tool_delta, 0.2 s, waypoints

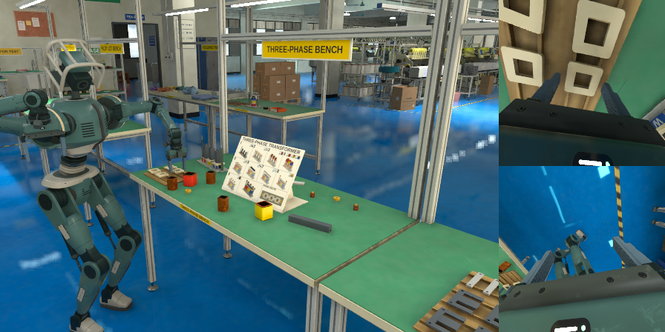R -752 382 1341, 0 100 1, -80 1 -60, 110. L -415 671 2061, 0 100 0, 76 0 65, 77. Base. Camera 1506, 0 30 95, 100 0 0

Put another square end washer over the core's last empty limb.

R500500500 L500500500500500500476 B500500500
